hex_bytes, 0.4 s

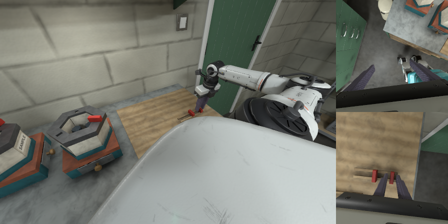R 191 485 592, -8 98 16, 87 -1 49, 30. L -391 96 -228, 0 100 0, 47 0 88, 128. Base. Head -62 41. Camera 1352, 0 66 75, 100 0 0

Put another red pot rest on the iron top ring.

7F0802857800800800FFF800800800800800800000800800800800800
